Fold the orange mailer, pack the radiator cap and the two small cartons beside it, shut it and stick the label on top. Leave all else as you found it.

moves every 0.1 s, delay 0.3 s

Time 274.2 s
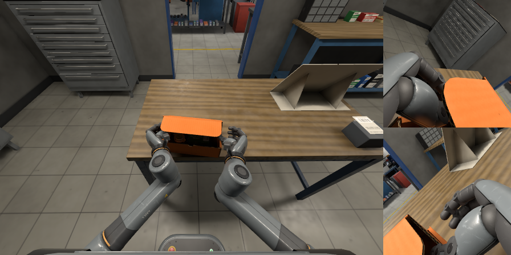C549 R536616344460538584591502542045t517512624i526576625m506572625r485573621e588618228 L470618356535526590594491466000t518465624i524450624m506448624r487443620e425624237 E500549

R505486513492488488500t500505500 L498501500t501490497m500502500
R505487513492488488500
R505487512492488488500e523474527
R505487512491488488500
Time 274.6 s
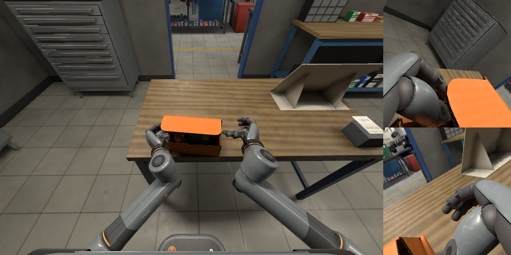C549 R543610348454555570581493559068t517501623i527586625m506586625r484586621e601610234 L469618356535526590594491466000t518464624i524449624m506447623r487443620e425624237 E500549

R505487513491488488500
R503487512492488488500
R499487509492488488500
R493486507492488488500
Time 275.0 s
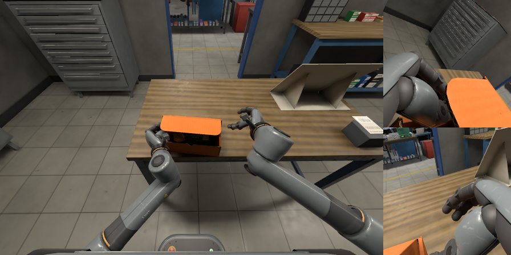C549 R545605353454571553566488574063t517507623i527586625m506586625r484586621e611599245 L469618356535526590594491466000t518464624i524449624m506447624r487443620e425624237 E500549

R488486505492488488500
R484486503492488488500
R483486502492489488500
R481486502491488489500 Lt500490497m500502499
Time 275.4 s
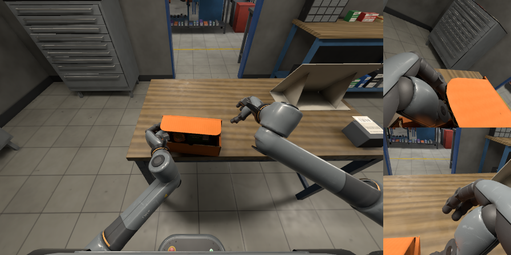C549 R545600356460585535549487586063t517507623i527586625m506586625r484586621e615588257 L469618356535526590594491466000t518464624i524449624m506447624r487443620e425624237 E500549

R478487501491488489500
R475489501492488488500
R470491500493489489500
R464494499493490490500
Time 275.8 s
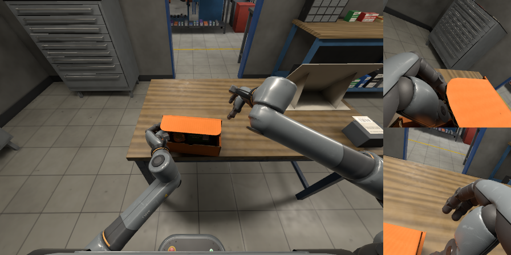C549 R538594357471594517530492595063t517507623i527586625m506586625r484586621e613581271 L469618356535526590594491467000t518464624i524449624m506447624r487443620e425624237 E500549

R456500498493490490500
R450504497493490491500e461491536
R451507497493491492500
R455510498491493494500
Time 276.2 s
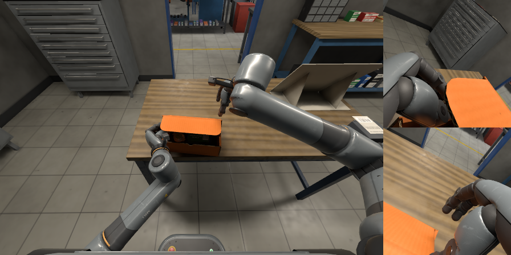C549 R525590356486599502513500599063t517507623i527586625m506586625r484586621e603576287 L469618356535526590594491467000t518464624i524449624m506447624r487443620e425624237 E500549

R462514499487496497500
R470515501486499499500
R483510501491500500500
Lt499490497i500503499m500503498
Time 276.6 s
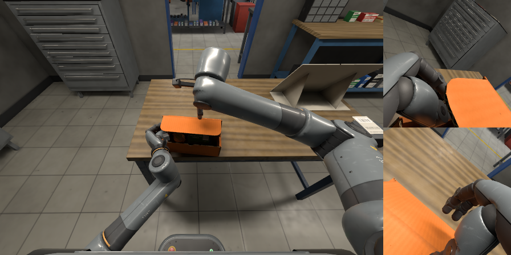C549 R505594355499599488500512599063t517507623i527586625m506586625r484586621e586573301 L469618356535526590594491467000t518464624i524449624m506447624r487443620e425624237 E500549

hold
hold
R502504497501504500500 Lt500493498i500503499m500502499
R503509493503508500500 Lt500498500i500501500m500501500
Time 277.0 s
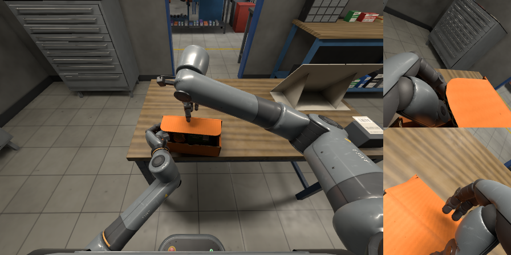C549 R497598354501597474499526597063t517507623i527586625m506586625r484586621e576573305 L469618356535526590594491466000t518464624i524449624m506447624r487443620e425624237 E500549

R505511491504509500500 L499501499t500501500i500499500m500499500r500499500
R505509492503508500500 L499501497t500501500r500498500
R502506495501505500500 L499500492t500501500i500498500m500498500r500497500
Rt499501501 L498499486t500502500i500497500m500497500r500497500
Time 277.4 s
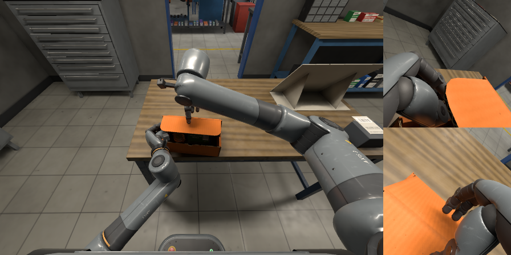C549 R497600353499597477505523597063t517507623i527586625m506586625r484586621e577575304 L469618356535526590594491466000t517465624i524448625m506447624r487443620e425624237 E500549

L496499481t500505499i501492500m500494500r499494500
R500500499 L494499479t500507499i501489500m500491501r499493500
L490497483501503502500m500492501r500495501
Rt500499500 L486496488502506504500t500502500r500499501
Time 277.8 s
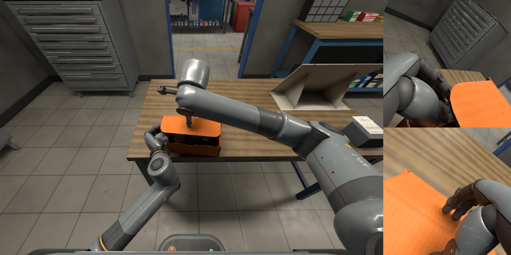C549 R499602351497598480513521597062t517507623i527586625m506586625r484586621e579577303 L469619354535526590594491466004t517466624i524447625m506446624r486441620e424624233 E500549

L482495494503510507500t500499500
L480494498505513510500i500499500m500499500e471484483
L480494503505514511500e482487480
L480494506505514511500e489490483
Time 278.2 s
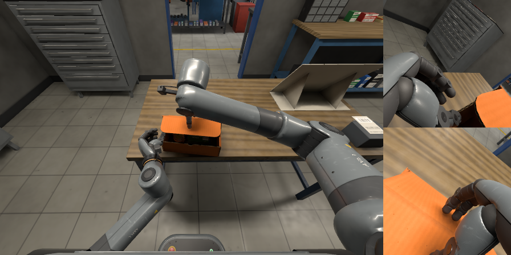C549 R499602351497598479513521597061t517508624i527586625m506586625r484586621e578577303 L464617345538526589592494462021t517473623i525436625m506436624r486434621e417621225 E500549

L481495509505514511500r500499500e492492488
L484497511504514511500e496496494
L490499514504514511500e502501501
Rt500500499 L495501516505514511500e506505507
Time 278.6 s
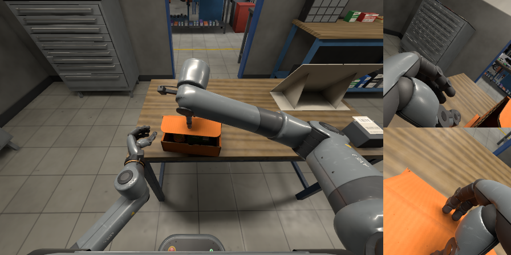C549 R499602351497598479513521597062t516508624i527586625m506586625r484586621e579577303 L457615346550527582584509446020t517472623i525435625m506435624r486435621e408615218 E500549

L497502517505514511500e504506512
L498502517505514510500e499504517
L498502518505514510500
L497503518504514511500
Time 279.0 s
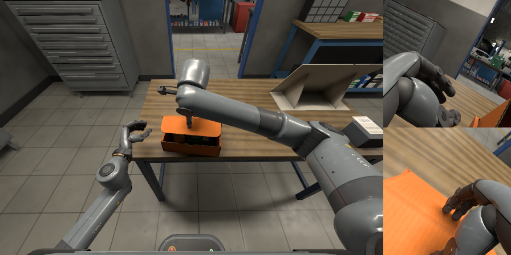C549 R499602351497598480513521597062t517507624i527586625m506586625r484586621e579577303 L452614352563532571564529429020t517471623i525435625m506435624r486434621e408615219 E500549

L498502517504514511500
L498502517505514511500
Rt500500501 L498502518505514511500e493498528
L498502518504514511500e489494531
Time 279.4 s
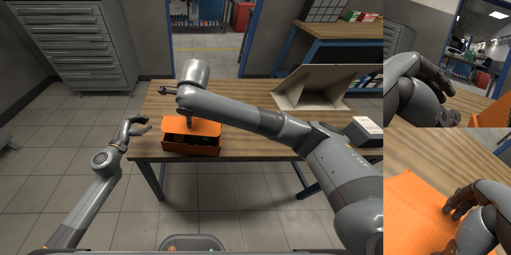C549 R499602351497598480513521597062t517507623i527586625m506586625r484586621e579577303 L452616359571539559542544420020t517471623i525435625m506435624r486434621e407617227 E500549

L498501518504514511500
L498502518505514511500
Rt501501500 L501504518505514511500
L504506519504514512500
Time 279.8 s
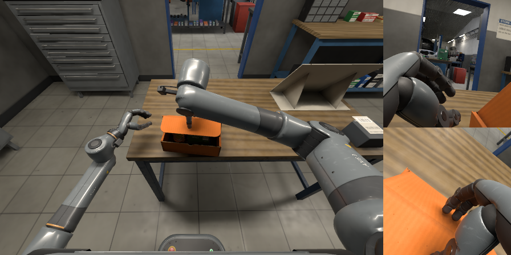C549 R499602351497598480513521597062t517507624i527586625m506586625r484586621e579577303 L451617367575547546516554418020t517471623i525435625m506435624r486434621e405616240 E500549

L506507520504513512500
L507508520504513511500
L508509520504514511500
L509509521505514511500
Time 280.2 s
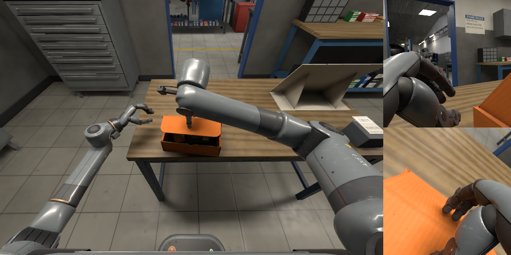C549 R499602351497598480513521597062t517507624i527586625m506586625r484586621e579577303 L452619374575557533488561422020t517471623i525435625m506435624r486434621e404613255 E500549

L510510521505514512500
L511511521504514512500
L512510520504514511500
Rt500501500 L514510518505513511500
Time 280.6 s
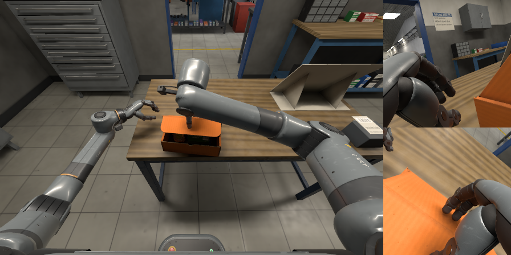C549 R499602351497598480513521597062t517507624i527586625m506586625r484586621e579577303 L455624383571567522462562431020t517471623i525435625m506435624r486434621e406607272 E500549

L517510515505513512500
L520509511504514512500
L527508505504514512500
L534508499505514512500
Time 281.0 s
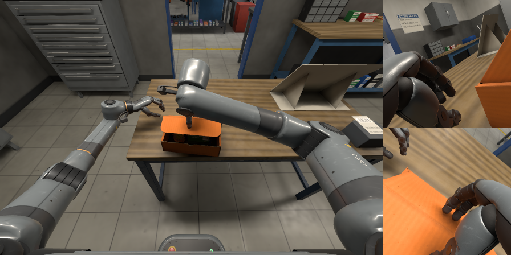C549 R499602351497598479513521597062t517507624i527586625m506586625r484586621e579577303 L461629391562577513439558447020t517471623i525435625m506435624r486434621e414598290 E500549

L537508494505514512500
L539507492504513512500
L540507492504513511500
L538506493504513510500
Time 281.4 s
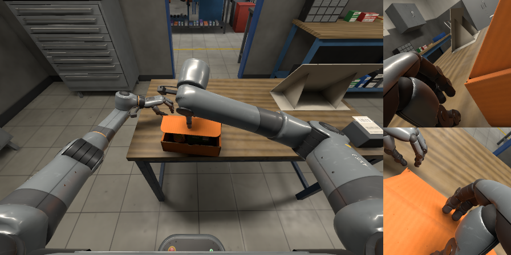C549 R499602351497598479513521597062t517507624i527586625m506586625r484586621e579577303 L472633393550586507420549466020t517471623i525435625m506435624r486434621e425589301 E500549

L523504496503508506500
L507501498501503502500
hold
hold
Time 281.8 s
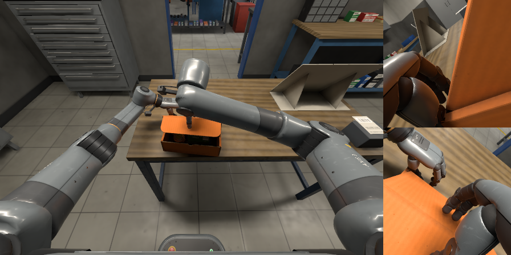C549 R499602351497598479513521597062t517507624i527586625m506586625r484586621e579577303 L489637390536593504408536487020t517471623i525435625m506435624r486434621e435585305 E500549

hold
hold
L501500500
R500501500 L501500500
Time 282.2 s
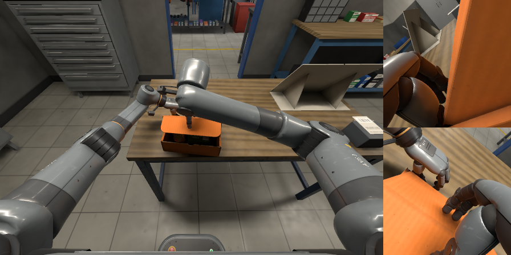C549 R499602351497598479513521597062t517507624i527586625m506586625r484586621e579577303 L491637389534594504407534490020t517471623i525435625m506435624r486434621e436584306 E500549

hold
hold
Rt500501499
hold
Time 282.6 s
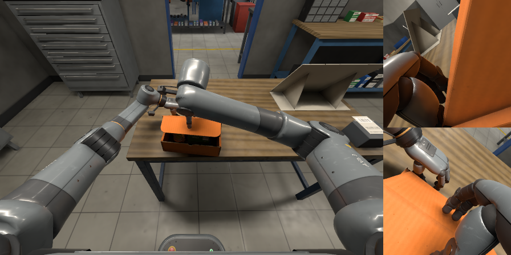C549 R499602351497598479513521597062t517507624i527586625m506586625r484586621e579577303 L491637389534594504407534490020t517471623i525435625m506435624r486434621e436584306 E500549

L500500498
Rt500501500 L499500495
R500503501503500500500 L498500492
R500508504507500499500 L498500490
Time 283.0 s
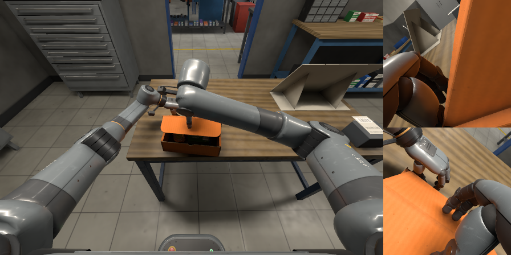C549 R499603351497598479513521597062t517507623i527586625m506586625r484586621e579577303 L491637389534594504407534490020t517471623i525435625m506435624r486434621e436584306 E500549

R500512506509501499500t501503501 L499500492
R501514507511501499500 L500500496
R501516506511500499500t502506501
R501517504511500499500t503508501e506504496
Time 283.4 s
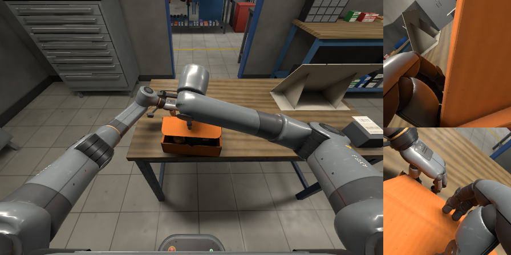C549 R499604352498599484513516598065t516505623i527586625m506586625r484586621e579577302 L490637386534594504407534490020t516471623i525435625m506435624r486434621e431588303 E500549

R500518503512501498500t503510501e506504496 Lt502500501
R500518502513501498500t503511501
R500518499514500499500t503512501
R500517496515500499500t502512501
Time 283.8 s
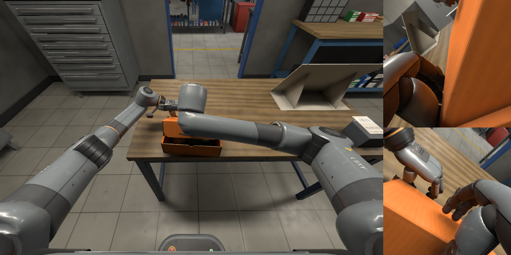C549 R499610354500600499513501599068t515502623i527586625m506586625r484586621e582579301 L490637386534594504407534490020t516471623i525435625m506435624r486434621e430588303 E500549

R500515492516500498500t502511500 Lt503499500
R500516489517500498500
R500513490513501499500t501507500i500499500 L502500500
R500507495506500499500t500505500
